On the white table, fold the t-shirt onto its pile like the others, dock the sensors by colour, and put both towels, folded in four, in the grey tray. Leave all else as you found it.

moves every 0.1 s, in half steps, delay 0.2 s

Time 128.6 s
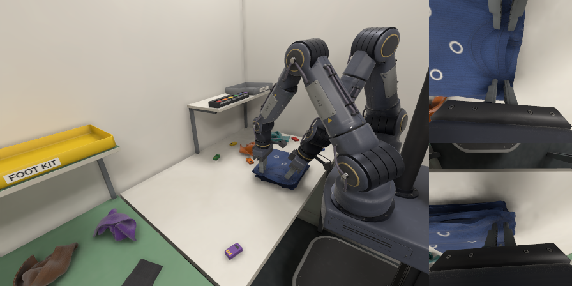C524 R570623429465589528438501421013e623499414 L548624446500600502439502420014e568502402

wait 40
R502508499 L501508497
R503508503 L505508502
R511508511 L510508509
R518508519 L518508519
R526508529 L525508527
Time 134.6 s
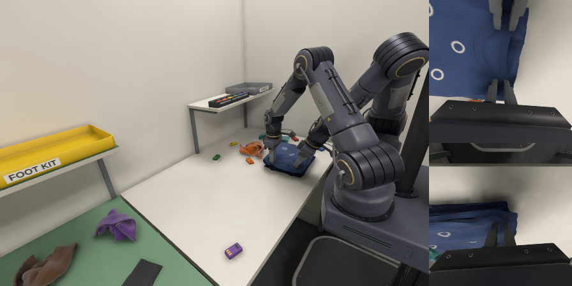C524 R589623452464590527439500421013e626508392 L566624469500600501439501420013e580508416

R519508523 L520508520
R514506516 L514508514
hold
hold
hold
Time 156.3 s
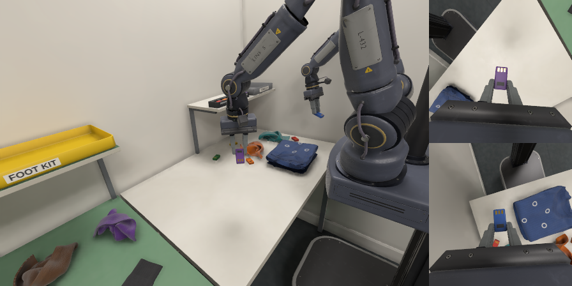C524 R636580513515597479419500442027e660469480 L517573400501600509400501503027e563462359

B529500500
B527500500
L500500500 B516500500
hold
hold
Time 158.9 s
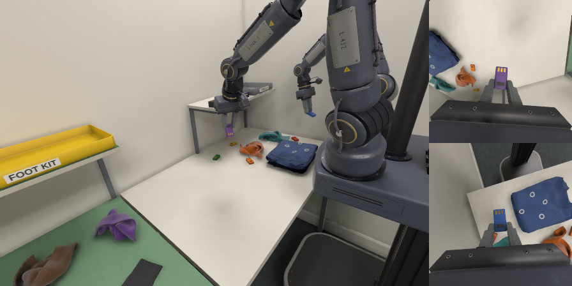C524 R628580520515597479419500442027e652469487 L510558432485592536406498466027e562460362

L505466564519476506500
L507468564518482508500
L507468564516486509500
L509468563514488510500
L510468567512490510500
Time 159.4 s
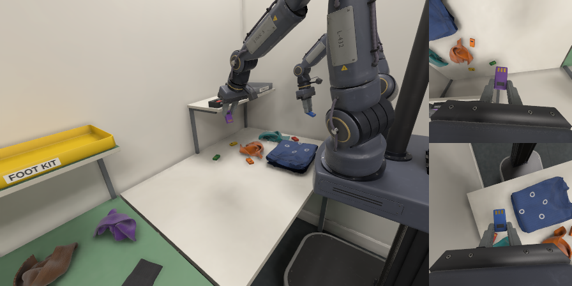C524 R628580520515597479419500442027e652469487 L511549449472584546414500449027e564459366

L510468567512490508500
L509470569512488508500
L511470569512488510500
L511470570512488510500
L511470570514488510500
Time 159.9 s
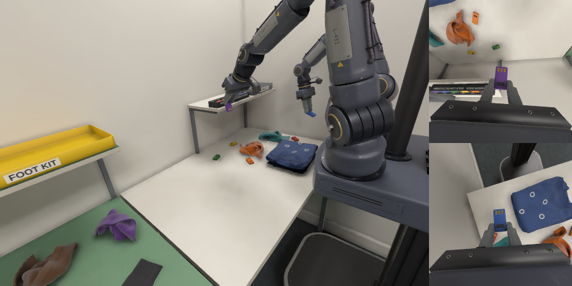C524 R628580520515597479419500442027e652469486 L513542467461576551419498441027e571458378

L512470572514490510500
L513470576512490510500
L513472574512488510500
L515472575512488510500
L515472575514490510500
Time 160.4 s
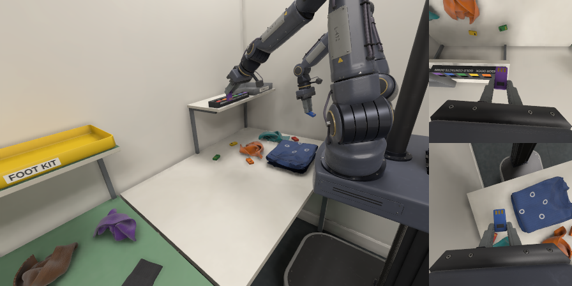C524 R629580520515597479419500442027e652469486 L516535487449567555426499433027e583460395

L514474572512490508500
L512480560511492507500
L509484541508494505500
L507490523
L502494510503498501500
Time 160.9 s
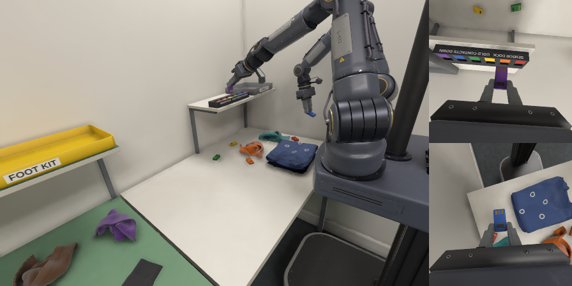C524 R629580520515597479419500442027e652469486 L520529504441558556432501427027e594467409

L500498500
hold
hold
hold
hold
L498498494
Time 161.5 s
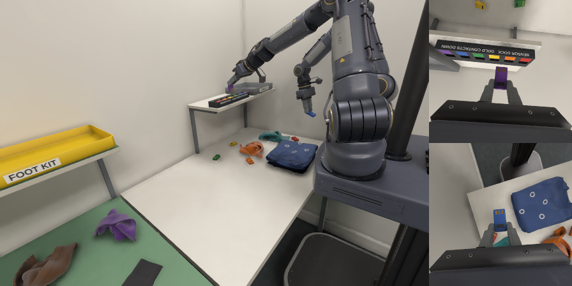C524 R629580520515597479419500442027e652469486 L520529506440557556432501426027e595468411

hold
L498498494
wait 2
L503498503
L510498509
L518500521
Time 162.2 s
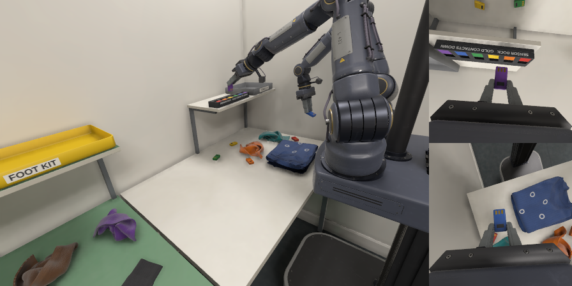C524 R629580520515597479419500442027e652469486 L520529506440557556432501426027e595468411

L527502533e521520528
L532504541e524526536
L537504548e522530537
L540506551e518530536
L540508551e515532535
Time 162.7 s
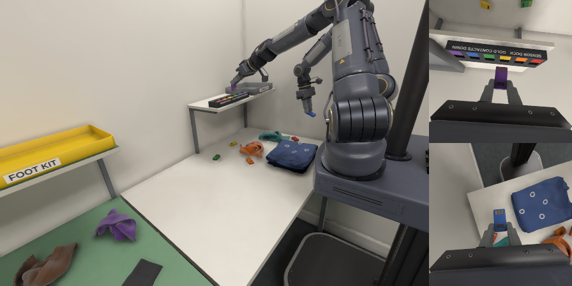C524 R629580520515597479419500442027e652469486 L526530515440557556432501426027e599473417

L540506549e513532536
L539508547e511532534
L540508549
L537510548
L536510544
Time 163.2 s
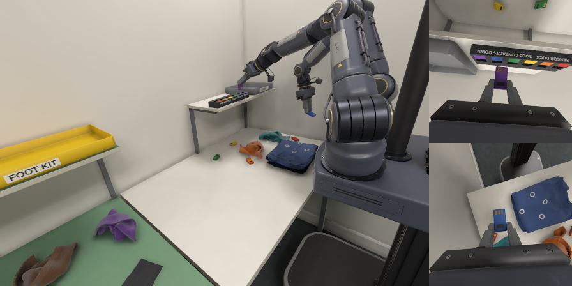C524 R629580520515597479419500442027e652468486 L537532529440557556432501426027e603481426

L530510536
L520506525
L514502514
L507498506
hold
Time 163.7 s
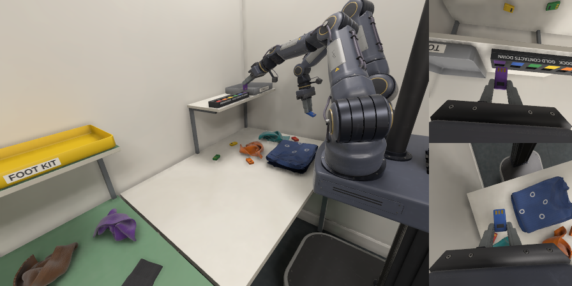C524 R629580520515597479419500442027e652468486 L543535538440557556432501426027e604487432

hold
hold
R500496500503500501500
R497494503506498504500 L500498496
R494490507510496509500
R492486512515496511500
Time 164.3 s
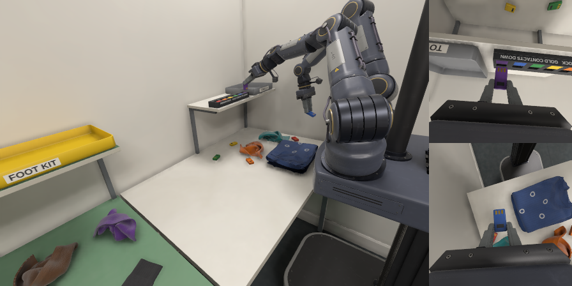C524 R628580521514597481419500442027e653468486 L544535539440557556432501426027e604488432

R489480517518496515500
R484476521522494518500
R481474524522494518500
R481472524522494518500
R477468525522494519500
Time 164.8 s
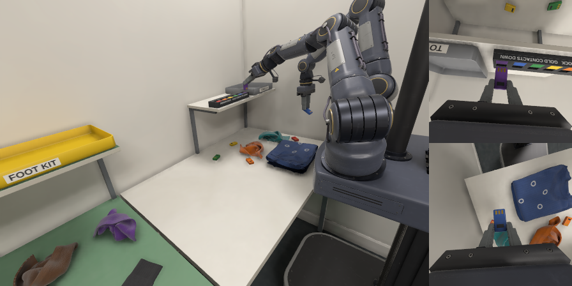C524 R625575526502600497422499438027e659465480 L544534538440557556432501426027e604488432

R477468525524494519500
R476466526523494517500
R474464529522494518500
R473462529522494519500
R473462529522494519500
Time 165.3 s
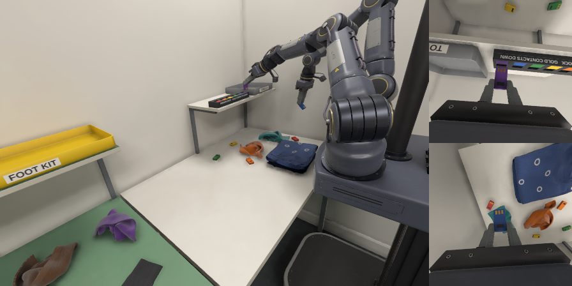C524 R619567533485598516425499434027e666462474 L544535538440557556432501426027e604488432

R472460528522494518500
R469456531522496519500
R465454532520496520500 L497500499
R466454534518498521500 L496500501
R463448537520498520500 L493502505
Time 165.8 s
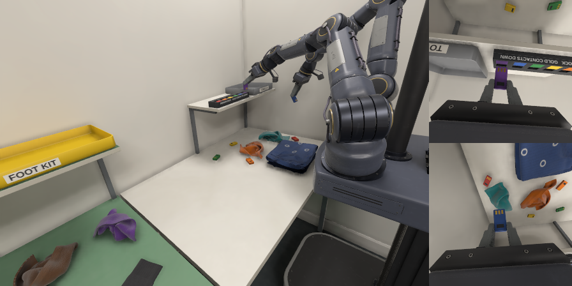C524 R611557542468589532429500430027e670461470 L544535539440557556432501426027e604488432

R461446538521498522500 L491502505
R458444537520496520500 L489502506
R457442539520496520500 L490502508
R456438542520496520500 L491504510
R455440540520498520500 L490504508
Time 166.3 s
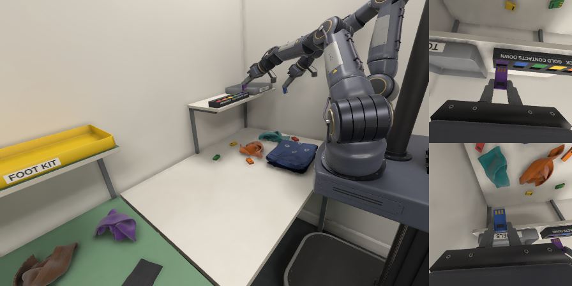C524 R601544552452575546431499428027e671462470 L541536541440557556432501426027e602490434

R458442537518498519500 L490504508
R461448532517498517500 L490502508
R472462523511498513500 L491502505
R481474513507498508500 L494500502
hold
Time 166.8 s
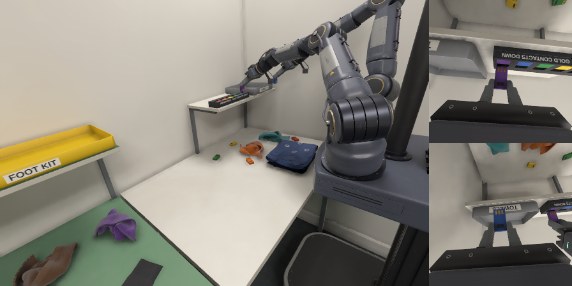C524 R591531562440559554432499427027e670463474 L539537544440557556432501426027e599493437

R499494498
hold
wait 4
R498496494
hold
hold
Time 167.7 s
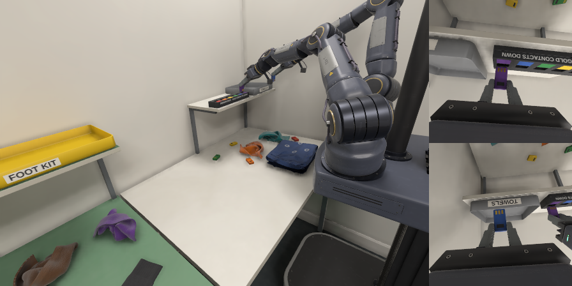C524 R590529563439558555433499426027e670463474 L539537544440557556432501426027e599493437

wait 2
L500500496
L502500493
L502502493
hold
L500500496
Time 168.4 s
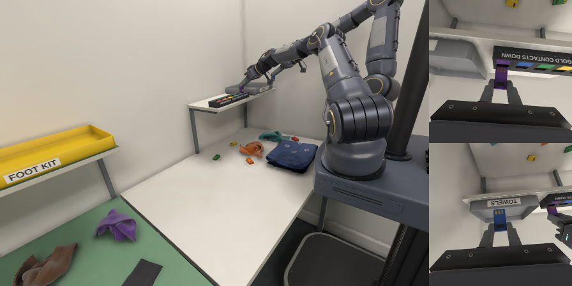C524 R589529563439558555433499426027e670463474 L539538544440557556432501426027e599493437

hold
L500498496
L500498496
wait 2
L500498496
hold
L500500496
L500500496
L500500496
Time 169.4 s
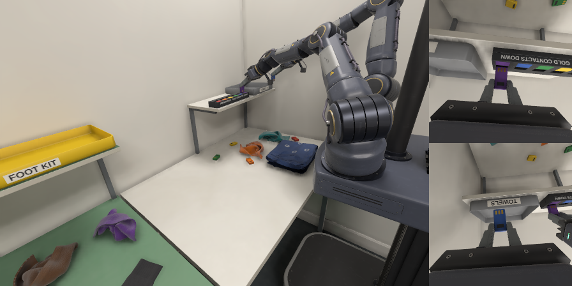C524 R590529563439558555433499426027e670463474 L539538543440557556432501426027e600493437

L500500496
L500502496
L500504496
L500506496
L500506496
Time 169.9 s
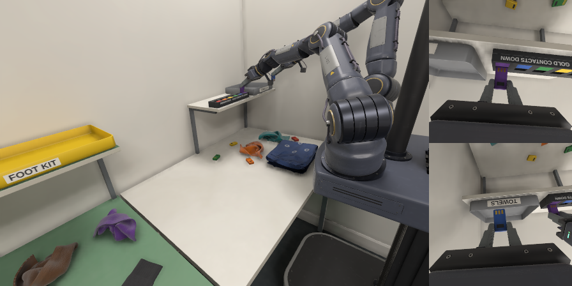C524 R590529563439558555433499426027e670463474 L539539543440557556432501426027e600493437

L500506496
hold
R500498496
hold
hold
hold
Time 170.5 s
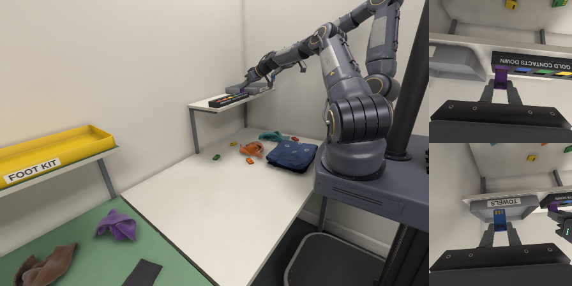C524 R590529562439558555433499426027e670463474 L539540543440557556432501426027e600493437

L500500496
hold
L500504496
L501506497
L501508497
L500506496
L500506496
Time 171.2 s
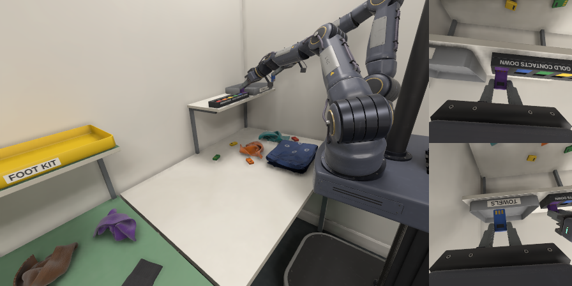C524 R590529562439558555433499426027e670463474 L539542543440557556432501426027e600494437

L500506496
L500504496
L500502496
hold
hold
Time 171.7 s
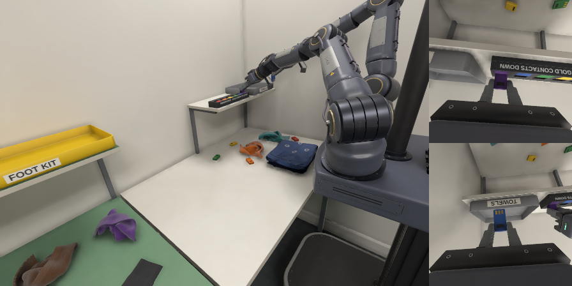C524 R590529562439558555433499426027e670463474 L539543543440556556432501427027e601494437

hold
L500504496
hold
L500508496
hold
L499510496
L499512496
hold
hold
hold
L499514496
L499516496
L499518496
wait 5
L499514496
L499512496
L499508496
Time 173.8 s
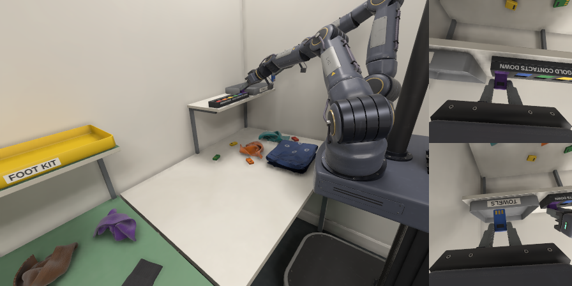C524 R590529562439558555433499426027e669463474 L539543543439555557432501427027e601495438

L500504496
L500500496
L500498496
L500496496
hold
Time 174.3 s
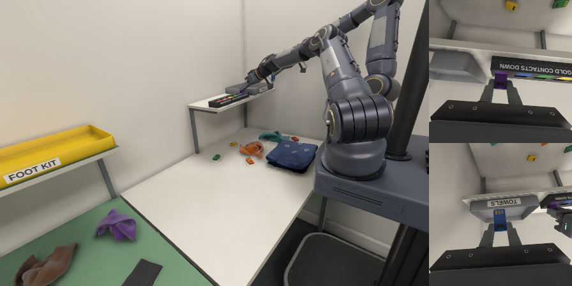C524 R589529563439558555433499426027e670463474 L539543543440556556432501426027e601494437

hold
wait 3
L502496495
hold
hold
hold
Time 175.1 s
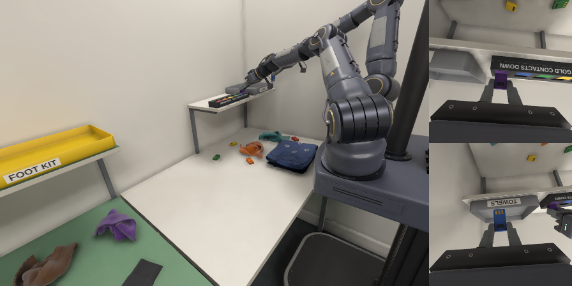C524 R589529563439558555433499426027e670463474 L539543543440557556432501426027e601494437

L501500497
L499502498500500500510
L499502496500500500508
hold
hold
hold
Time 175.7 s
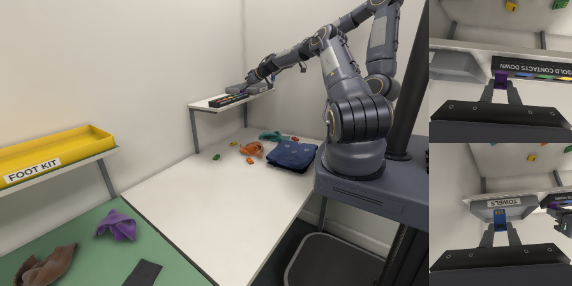C524 R590529562439558555433499426027e670463474 L539543543440557556432501427027e601494437

hold
L501498497
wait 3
L505492492
L510486488
L522476479
